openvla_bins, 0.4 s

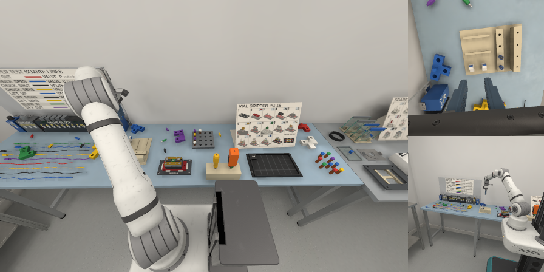R -480 -117 788, 1 69 72, 7 72 -69, 28. Base. Head -90 46. Camera 737, 0 -70 -72

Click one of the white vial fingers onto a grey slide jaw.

97 171 190 127 126 127 65 128 128 128 128 128
